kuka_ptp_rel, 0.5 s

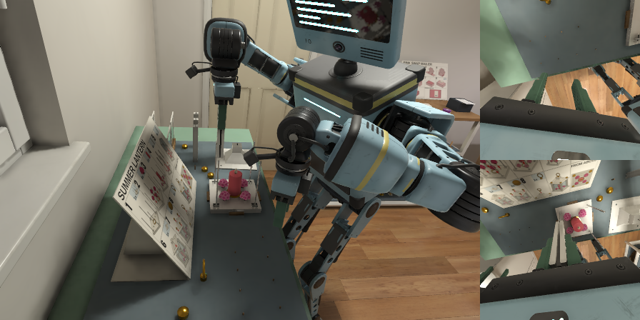R joints 138 10 -96 75 -63 96 -94, 497 -18 1188, 0 0 -100, -37 -93 -1, 20. L joints 119 52 -84 102 98 -101 2, 483 280 1092, 0 0 -100, -76 -65 0, 47. Torso joints 459. Base. Camera 827 648 1514, -45 -73 -51, -88 47 8

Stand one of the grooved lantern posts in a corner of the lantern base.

R: PTP_REL {A1 -1.32, A2 0.36, A3 -0.51, A4 1.39, A5 -1.07, A6 -1.47, A7 0.60}
R: GRIP(8.9)
L: PTP_REL {A1 0.00, A2 0.05, A3 0.01, A4 0.03, A5 0.00, A6 0.01, A7 -0.02}
